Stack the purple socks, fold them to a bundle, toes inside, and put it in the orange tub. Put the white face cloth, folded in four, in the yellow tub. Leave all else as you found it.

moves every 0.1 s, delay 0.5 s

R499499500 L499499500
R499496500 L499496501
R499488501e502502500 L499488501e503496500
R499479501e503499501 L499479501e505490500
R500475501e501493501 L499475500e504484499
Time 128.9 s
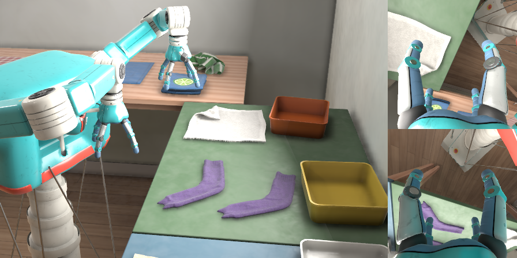C524 R443646561500600499551501586126t500427623i572500623m500572623r428500623e423595492 L485631648499600501450500414126t500573623i573500623m500427623r427500623e463597714

R500477500e500491501 L499477500e503484499
R499480500e500491501 L500479501e503486499
R499483500e501493501 L500482501e504488500
R500490500e501497501 L500489500e505492501
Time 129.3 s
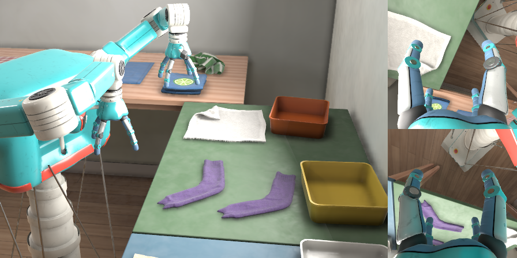C524 R443643561500600499550501586126t500427623i572500623m500572623r428500623e423595492 L485628648499600500449500414126t500573623i573500623m500427623r427500623e463596714

Re501501500 Le504498500
hold
R499499501
hold
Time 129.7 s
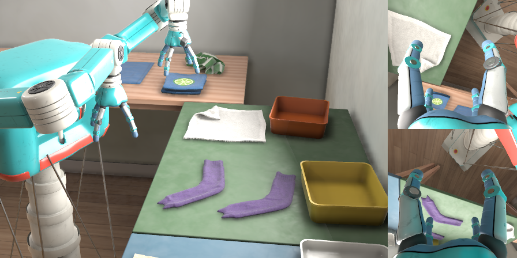C524 R443633561500600499550501586126t500427623i572500623m500572623r428500623e423591492 L485619648499600501449500414126t500573623i573500623m500427623r427500623e465589713

hold
Li502500499r498500499
Li508500496r492500496
Li514500492r486500492
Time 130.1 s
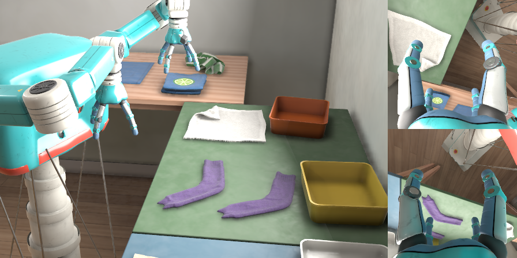C524 R443632561500600499551501586126t500427623i572500623m500572623r428500623e424591492 L485617648499600501449500414126t500573623i573500623m500427623r427500623e466588713

Li519500488r481500488
Li514500491r486500491
Li511500492r489500492
Li505500496r495500496
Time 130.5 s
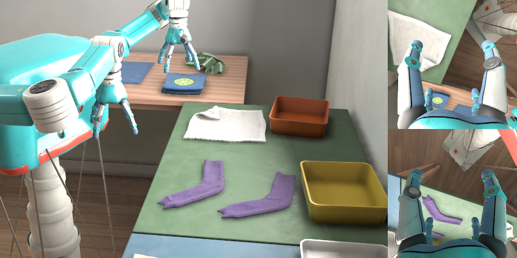C524 R443632561500600499551501586126t500427623i572500623m500572623r428500623e424591493 L485617648499600501449500414126t500573623i574500623m500427623r426500623e466588713

Li503500497r497500497
hold
Ri502500499r498500499
Ri509500496r491500496 Li501500500r499500500
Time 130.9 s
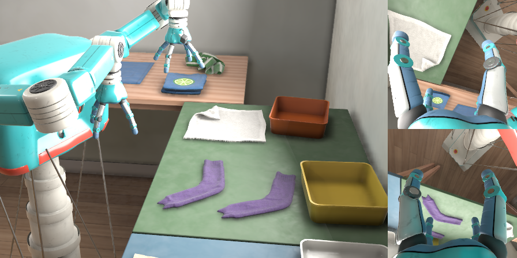C524 R443632561500600499550501586126t500427623i572500623m500572623r428500623e424591493 L485617648499600501449500414126t500573623i592500612m500427623r408500612e466588713

Ri512500494r488500494
Ri519500488r481500488
Ri515500490r485500490
Ri511500492r489500492
Ri506500495r494500495
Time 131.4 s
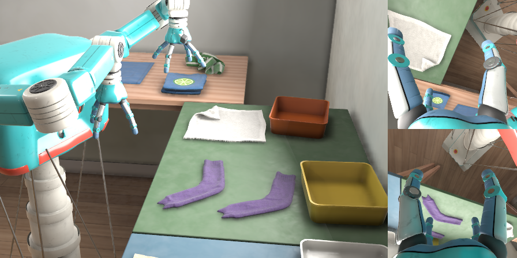C524 R443632561500600499551501586126t500427623i573500623m500572623r427500623e424591493 L485617648499600501449500414126t500573623i596500608m500427623r404500608e466588713

hold
hold
B500500503
B500500509
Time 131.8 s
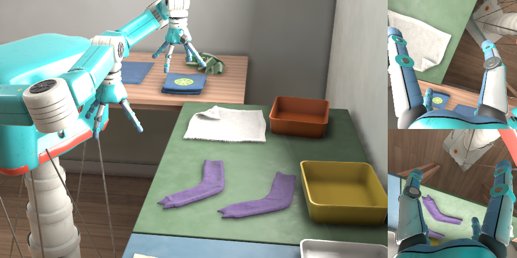C524 R443632561500600499551501586126t500427623i592500612m500572623r408500612e424591493 L485617648499600501449500414126t500573623i596500608m500427623r404500609e466588713

B500500520
L498499502 B500500532
B500501541
B500502547
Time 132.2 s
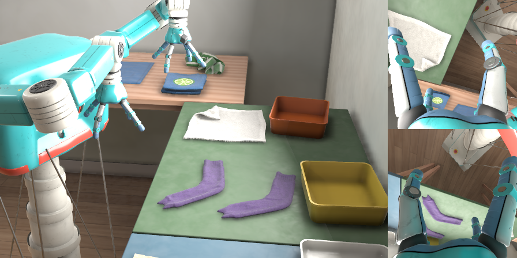C524 R443632561500600499551501586126t500427623i596500609m500572623r404500609e424591493 L485617648499600501449500414126t500573623i596500609m500427623r404500609e466588713

R501499500 L501499500500499500500 B500504556
B501505563
R500499501 L499499501 B501507568
B500509571
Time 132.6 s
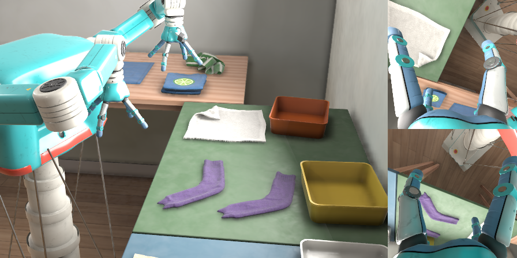C524 R444632565500600499545501589126t500427623i596500609m500572623r404500609e428591494 L481617655499600500455500411126t500573623i596500609m500427623r404500609e460588717

B500511573
B499513576
B499515576
B499518576
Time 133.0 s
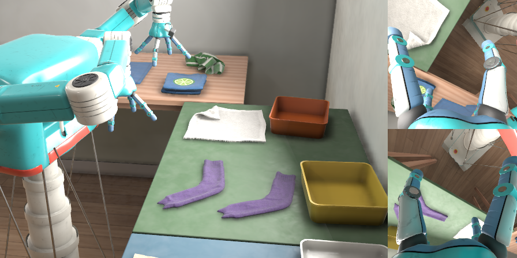C524 R448632575500600499529501596126t500427623i596500609m500572623r404500609e443591502 L469617670499600500472500404126t500573623i596500609m500427623r404500609e439588727

B499520575
B499522572
B500525570
B501527567
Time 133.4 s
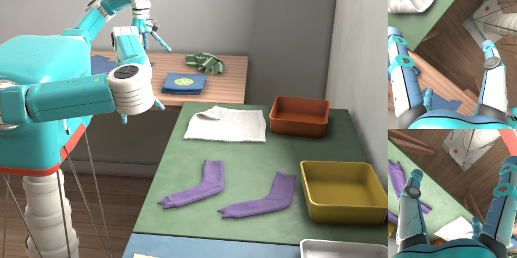C524 R451632589500600499506501600126t500427623i596500609m500572623r404500609e463591517 L449617686499600500494500400126t500573623i596500609m500427623r404500609e408589735

B503529561
R500499500 B504531553
B505532542
L501499500 B505533529
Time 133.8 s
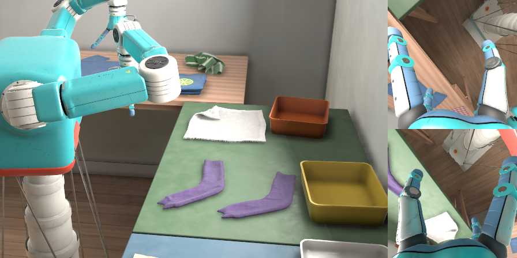C524 R450632603501600499484501599126t500427623i596500609m500572623r404500609e478591536 L427617697499600500517500401126t500573623i596500609m500427623r404500609e375589735

L501499500 B504534521
B504535513
B503536510
B507536501
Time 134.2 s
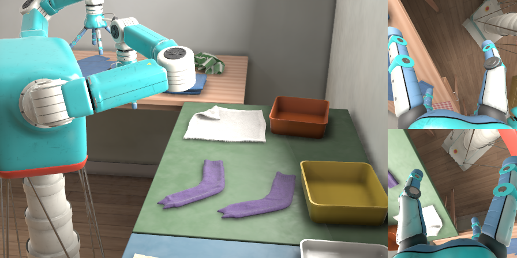C524 R447632615501600499465501594126t500427623i596500609m500572623r404500609e488591555 L406617703499600500535500406126t500573623i596500609m500427623r404500609e347589730

R500499499 B517537499
L501499501500501500500 B531536489
L505500502 B543535482
B552534480
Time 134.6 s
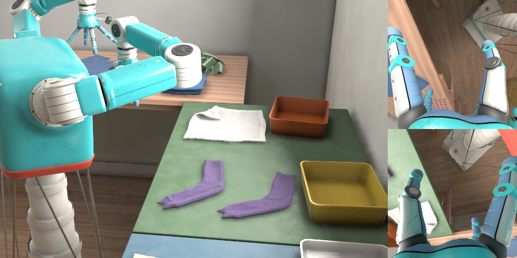C524 R447632619501600500459501591126t500427623i596500609m500572623r404500609e491591563 L400617704499600500542500409126t500573623i596500609m500427623r404500609e337589726

B559533479
B562532478
B563531478
B562530478
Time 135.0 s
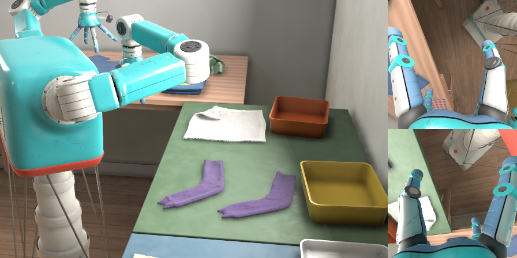C524 R453632625501600500456501590126t500427623i596500609m500572623r404500609e498591570 L404617708500600500544500410126t500573623i596500609m500427623r404500609e338589728

B556529478
B547528478
L497498498 B537528478
R497498498 B525528477
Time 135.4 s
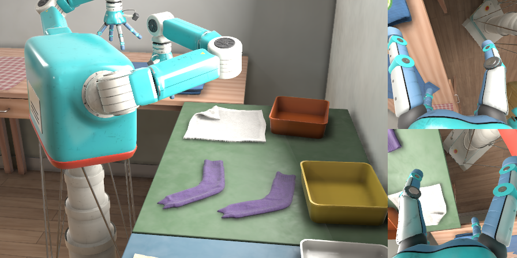C524 R476632636501600500456501590126t500427623i596500609m500572623r404500609e520591581 L426617719499600500544500410126t500573623i596500609m500427623r404500609e359588738

B512528476
B505528470
B502527475
B502525476
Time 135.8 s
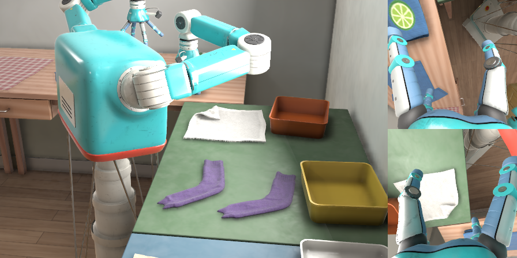C524 R495632646501600500456501590126t500427623i596500609m500572623r404500609e540591591 L446617729499600500544500410126t500573623i596500609m500427623r404500609e379588747

R500499500 B502525468
B501524460
B501523453
B501521450
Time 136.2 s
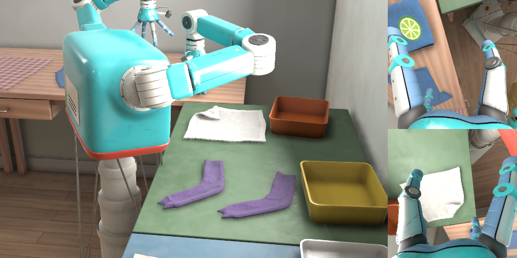C524 R499632644501600500460501592126t500427623i596500609m500572623r404500609e544591588 L455617730499600500539500408126t500573623i596500609m500427623r404500609e390588753

L500499500 B502520442
B502519433
R501499499 L501499499 B502517427
R500499499 B503515424
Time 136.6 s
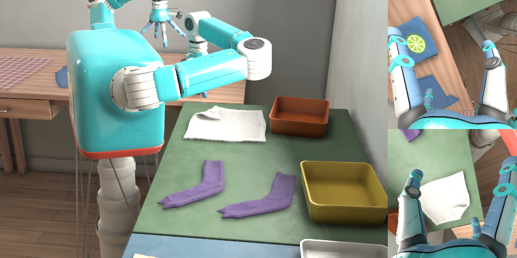C524 R502632636501600500473501596126t500427623i596500609m500572623r404500609e538591574 L469617727499600500526500404126t500573623i596500609m500427623r404500609e409588759

B503513424
B503512419
B503510419
L500499499 B504507421
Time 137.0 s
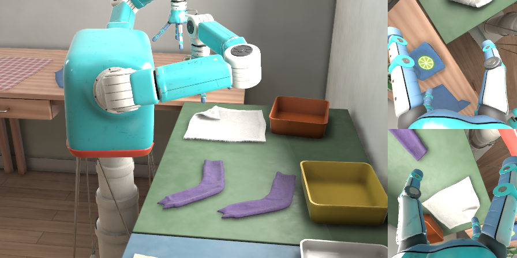C524 R503632625501600499490501600126t500427623i596500609m500572623r404500609e530591561 L487617720499600500510500400126t500573623i596500609m500427623r404500609e429588761

R500499500 B504505422
B503504424
B502502429
B501499437
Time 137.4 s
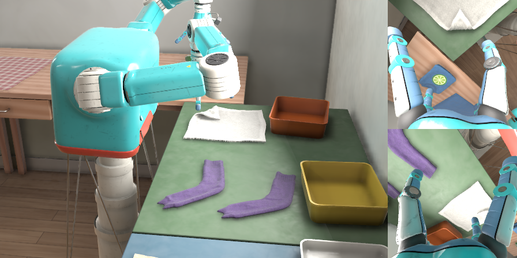C524 R503632611500600499513501599126t500427623i596500609m500572623r404500609e514591542 L509617707499600500487500401126t500573623i596500609m500427623r404500609e461588760

B501498444
B501496451
B502494459
L500499501 B501493468
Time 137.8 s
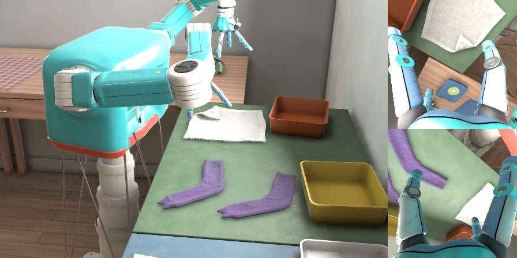C524 R501632596500600499535501594126t500427623i596500609m500572623r404500609e496591527 L528617690499600500465500406126t500573623i596500609m500427623r404500609e494587752

B501492479
L498498502 B500491487
R499498502 L498498502
hold
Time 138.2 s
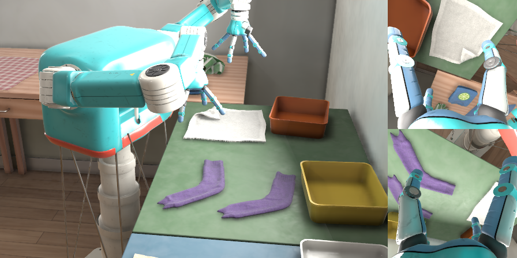C524 R497632587500600499550501586126t500427623i596500609m500572623r404500609e478591518 L539617674499600501450500414126t500573623i596500609m500427623r404500609e520587739

hold
hold
hold
hold
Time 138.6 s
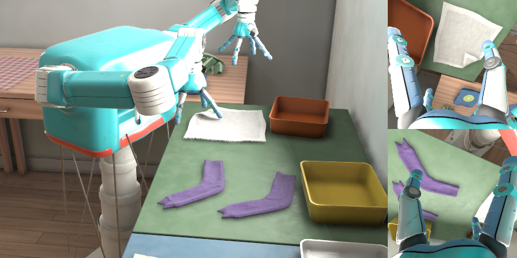C524 R496632584500600499554501584126t500427623i596500609m500572623r404500609e474591516 L542617670499600501446500416126t500573623i596500609m500427623r404500609e525588736

hold
hold
hold
B500500500
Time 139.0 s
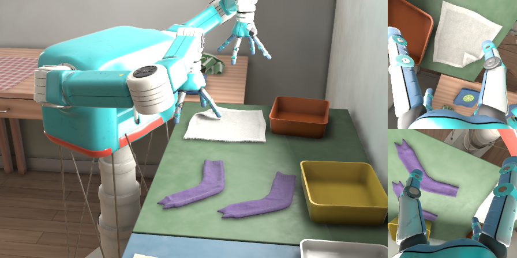C524 R496632585500600499554501584126t500427623i596500609m500572623r404500609e474591517 L541617670499600500446500416126t500573623i596500609m500427623r404500609e525588736

Le503504499
hold
Rt500502500m500499500 Lt500498500m500502500e505508499
R502501497500501500500t500510500m500490500 L503504500500499500500t500490500m500510500
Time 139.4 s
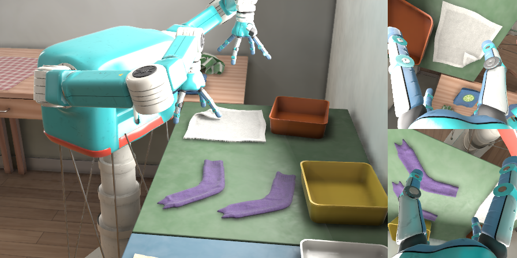C524 R495632585500600499554501584126t500427623i596500609m500572623r404500609e474591517 L541617670499600500446500416126t500573623i596500609m500427623r404500609e525588736

R502502493500502500500t500512500m500488500 L504510501500498500500t500488500m500512500
R505505486500505500500t500511500m500489500 L507522501500496500500t500489500m500511500
R509509479500507500500t500508499m500490499 L513533500500494500500t500492500m500511500
R512510475500508500500t500506500m500489500 L517540500500493500500t500494500m500511500
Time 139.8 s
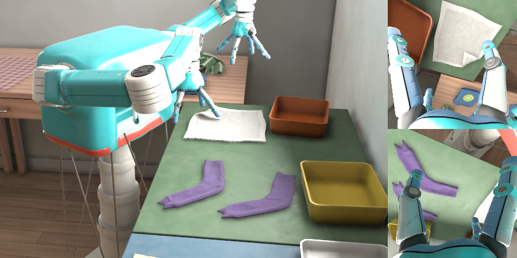C524 R495632585500600499554501584126t500427623i596500609m500572623r404500609e473591517 L541617670499600501446500416126t500573623i596500609m500427623r404500609e525589736

R512511472500509500500t500505500m500489500 L518543500500492500500t500495500m500511500
R512512472500510500500t500505500m500488500 L516539493500491499500t500495500m500511500e504507498
R512512471500510500500t500506500m500489500 L514532484500490499500t500494500m500511500e513505490
R511510473500509500500t500508500m500488500 L511521475499490500500t500492500m500511500e522512482
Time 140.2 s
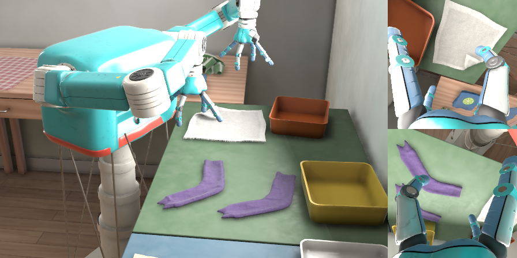C524 R497634580500600499558501581106t500441623i596500609m500560624r404500609e472592515 L544625670499600501450500414106t500559623i596500609m500440623r404500609e527594736

R510509478500507500500t500508500m500488500 L507511469499491500500t500492500m500512500
R509509481499506499500t500508500m500488500 L504506466500491500500t500492500m500512500
R510509478499507499500t500507500m500487500 L503505459500490500500t500493500m500513500e532518461
R511510474500509500500t500512500m500488500 L504505451500488500500t500488500m500512500e532505455
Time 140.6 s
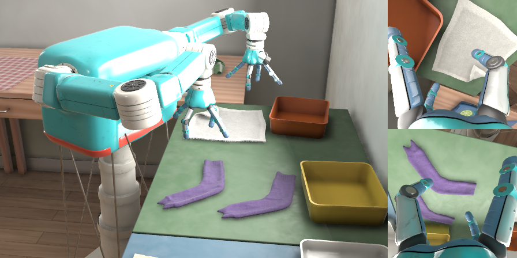C524 R503639568500600500569500572085t500447623i596500609m500546623r404500609e467596507 L551643668499600501461501408086t500553624i596500609m500453624r404500609e528600736

R511511472500510500500t500512500m500494500 L505505447500487499500t500488500m500506500e530503451
R512512471500509500500t500512500m500495500 L505505446499487499500t500487499m500505499e525503451
R512512472500509500500t500508500m500496499 L504506447499488500500t500494499m500505499e521504450
R512511472500510500500t500510496i498500502m500482492r502500502 L504505447499488500500t500489496i499500501m500519492r501500501e517500450
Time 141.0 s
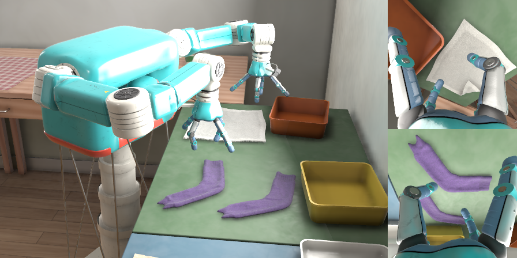C524 R509645557500600499578500563059t500458623i596500609m500531624r404500609e463600501 L555649651499600501476500403060t500542624i596500609m500469624r404500609e543610721

R512512471500510500500t500505500i501500500m500499500r499500500 L504505447500487500500t500495500i500500499m500501500r500500499e513502449
R512511471500509499500t500508497i499500501m500490496r501500501 L505504447499487500500e509502448
R511511473499509499500t500498502i501500499m500508503r500500499 L505506448499488500500t500499500i500500499m500499501r500500499e505505449
R511510475499509500500t500499501r499500499 L505506447499488500500t500500501i503500497m500496502r497500497e501506448
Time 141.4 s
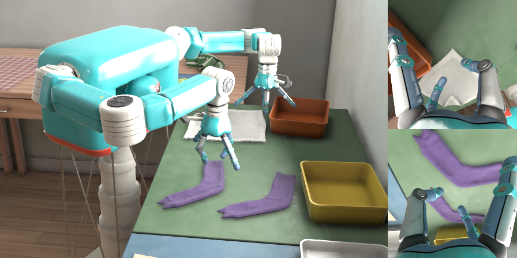C524 R514649546500600500585500553040t500471623i596500609m500524624r404500609e460602499 L557651631500600501493501400040t500529623i596500609m500476623r404500609e553610705

R508507481500506500500 L505505447500487500500i503500497m500497501r497500497e496506448
R504505488500504500500 L504505448500487499500
R501501494 L503505450499488499500
R500500498 L504505452499489500500
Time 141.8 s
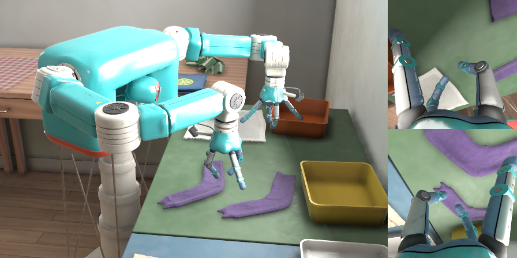C524 R519655534500600500592500540022t500480621i595500610m500515620r405500610e457605496 L560654608499600501512501401029t500523623i594500611m500480622r406500611e559611682

L504503463500491500500
L502502475500494499500
L501500488499497499500
hold
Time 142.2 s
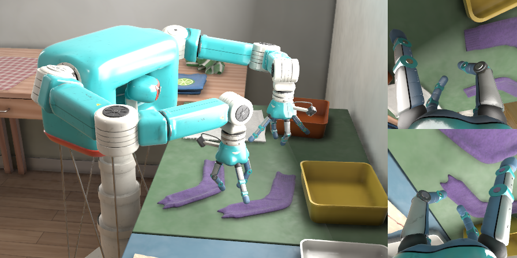C524 R523658526500600500595500532031t500477623i595500610m500522623r405500610e457606496 L562657584500600501531501405032t500523623i593500611m500478623r407500611e558613658

hold
hold
hold
R499497501 L499498501
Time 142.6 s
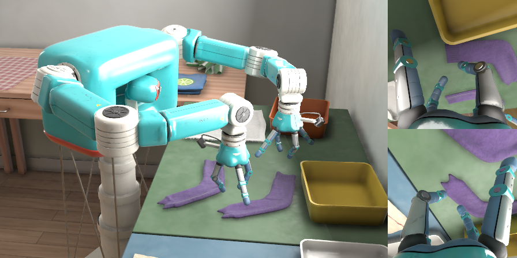C524 R523659526500600500595500532032t500477623i595500610m500522623r405500609e457607496 L564659570500600501542501409032t500523623i593500611m500477623r407500611e553612641

L498497501
R499497501
hold
hold
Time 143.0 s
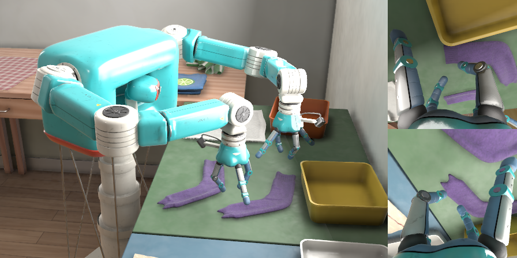C524 R523659526500600500595500532032t500477623i595500610m500522623r405500609e457607496 L564659569500600500542500409032t500523623i593500611m500477623r407500611e552612641

hold
R499501501 L500501501
R500508501 L500508501
R501517501 L500517501
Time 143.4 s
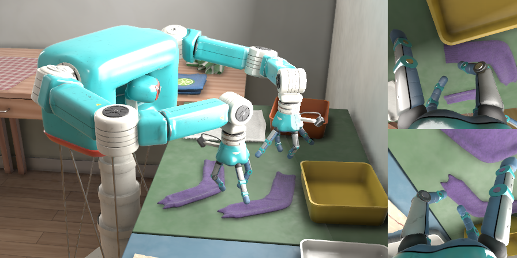C524 R523658526500600500595500532032t500477623i595500610m500522623r405500609e457606496 L564659569500600500542500409032t500523623i593500611m500477623r407500611e553612641

R503525501500501500500 L500525500
R503528502 L500528500
R502527502 L500527500
R501521501 L500517501500501500500
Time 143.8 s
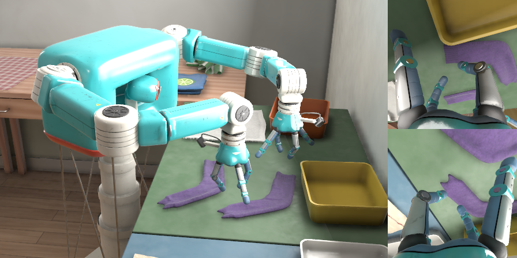C524 R523659526500600500595500532032t500477623i595500610m500522623r405500609e457607496 L564659570500600500542500409032t500523623i593500611m500477623r407500611e553612641

R500515501500500499500 L499506501
R499508501 L499501500
R499504500 L499502500
R499502500 L499502500
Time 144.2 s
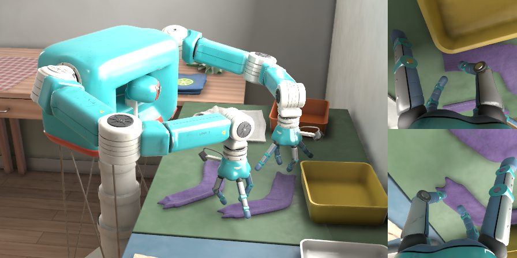C524 R524671526500600500595500531032t500477623i595500610m500522623r405500609e458614498 L564672570500600500542500409032t500523623i593500611m500477623r407500611e552619641

R499502500 L499502501
L500502500
Rm500501501 L500502500
Rt500500501 L499501500
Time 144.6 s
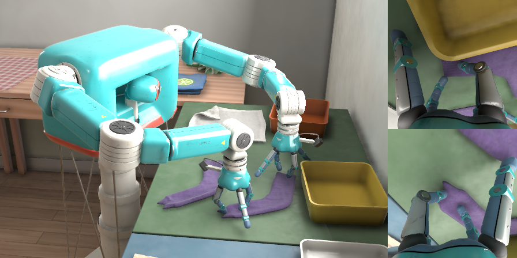C524 R525676527500600500595500531032t500477623i595500610m500522623r405500609e458616498 L564675570500600500541500409032t500523623i593500611m500477623r407500611e551620641

hold
hold
Rm500502501 L500499500
R499503500
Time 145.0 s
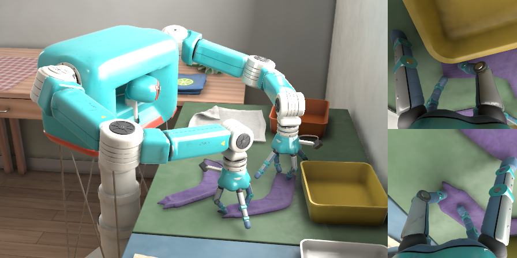C524 R525676527501600500595499531031t500478623i595500610m500522622r405500609e458617498 L564676570500600500541500409032t500523623i593500611m500477623r407500611e551621641

Rt500499500 L500500500
R499502500 L500501501
L500502501
Rm500503502 L500502500
Rt500499501 L499501500
hold
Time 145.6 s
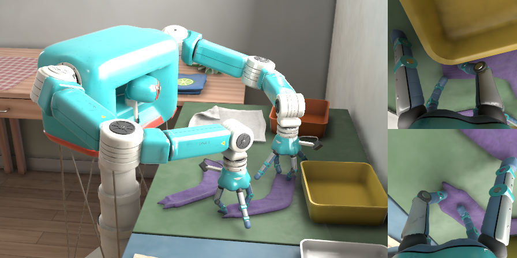C524 R525676527501600500595499531030t500478623i595500610m500522623r405500609e458617498 L564677570500600500541500409032t500523623i593500611m500477623r407500611e551621641

hold
R498502500
hold
Rm500504501 L500499500
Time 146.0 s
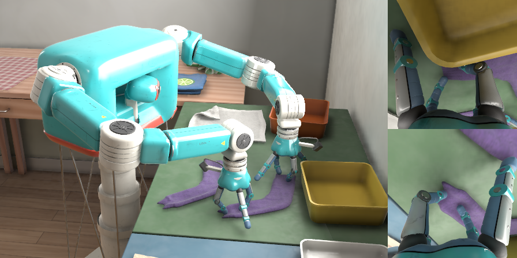C524 R525676527501600500595499531031t500478623i595500610m500522623r405500609e458617498 L564678570500600500541500409032t500523623i593500611m500477623r407500611e551622641

L500501500
L500502500
L499502500
Rt500498500m500504502 L499502500
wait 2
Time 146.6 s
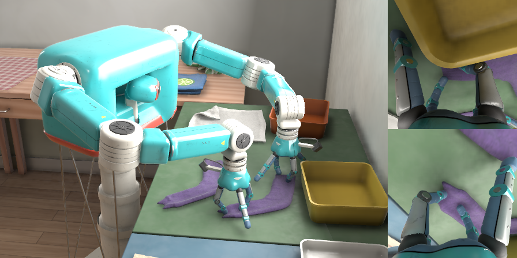C524 R525676527501600500595499531031t500478623i595500610m500522623r405500609e458617498 L564678570500600500541500409032t500523623i593500611m500477623r407500611e551622641

hold
R499501500i501500499m500503502r499500499 Lt500499500
R500502500t500504500m500496500 Lt500495500m500504501
R501502501m500495500
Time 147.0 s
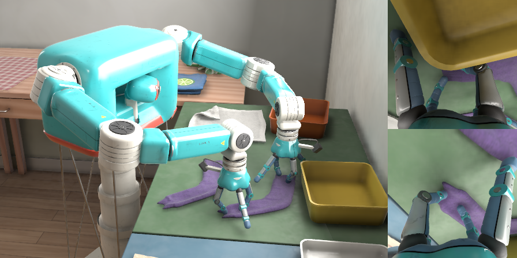C524 R525676527501600500595499531031t500478623i595500610m500522623r405500609e458617498 L564679570500600500541500409031t500523623i593500611m500478623r407500611e551622641

R501502501t500505500m500495500 L500502501t500495500m500504500
R502502501t500504500m500496500 Lt500495500m500505500
R502501501t500504500m500496500 Lt500495500m500504500
R502502501t500504501m500497501 Lt500495500m500504501
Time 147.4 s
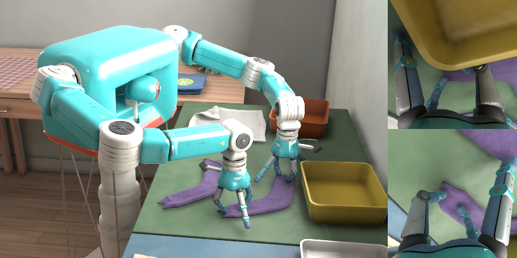C524 R525676527501600500595499531032t500477623i595500610m500522623r405500609e458617498 L564679570500600500541500409031t500522623i593500611m500478623r407500611e551622641

R502502501t500504501m500497501 Lt500495500m500504501
R502502501t500504501m500497501 Lt500496500m500504500
R502502501t500504500m500496500 L500503500t500496500m500504500
R502502501t500505500m500496501 Lt500496500m500504500
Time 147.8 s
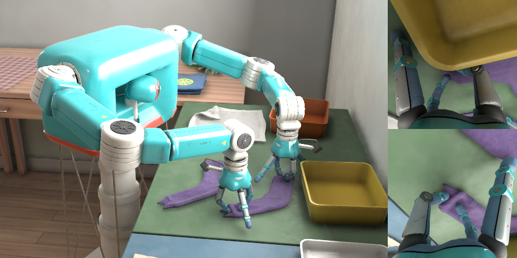C524 R526676527501600500595499531020t500483623i595500610m500516622r405500610e459617499 L564679570500600500541500409019t500516623i593500611m500483623r407500611e551622641

R502502501t500504500m500497501 Lt500496501m500503501
R503502501t500504501m500496501 L499502501t500496501m500503501
Rt500505500m500496500 Lt500501500m500504500
Rt500500499m500495502 Lm500506500
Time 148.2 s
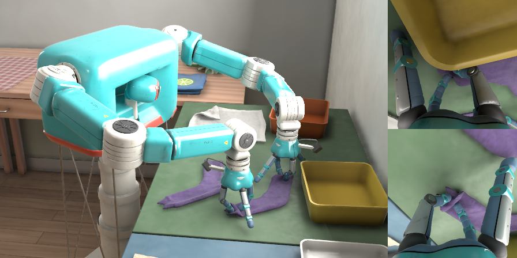C524 R527676527501600500595499531009t500489623i595500610m500511622r405500610e460617500 L564679570500600500541500409007t500510623i593500611m500489623r407500611e551622641

Rt500503498m500494501 Lt500490495i503500497m500511494r497500497
Rt500517489i500500499m500479485r501500500 Lt500477486i501500499m500526480r499500499
Rt500530479i498500502m500467467r503500502 Lt500467474i498500502m500536462r502500501
Rt500536470i495500504m500462453r505500504 Lt500467471i496500503m500539457r504500503
